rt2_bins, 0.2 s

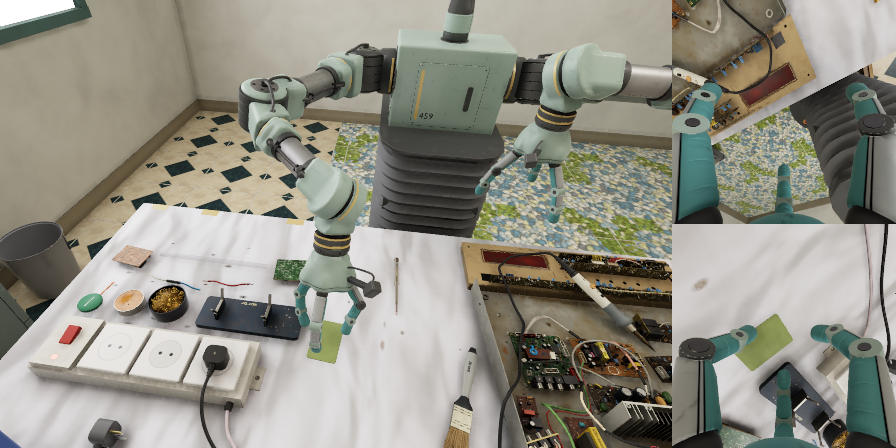R 673 -223 53, 40 -2 -91, 38 -91 19, 70, tips 0 -43 146, 37 21 147, -37 21 147. L 379 142 185, 0 0 -100, 0 -100 0, 142, tips 0 82 147, 71 -41 147, -71 -41 147. Camera 1035 -167 601, -76 -8 -64, -13 99 3

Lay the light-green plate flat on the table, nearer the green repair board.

0 128 129 123 128 128 128 129 128 128 128 128 128 128 128 128 128 128 128 128 128 128 128 0 128 128 128 128 128 128 128 128 128
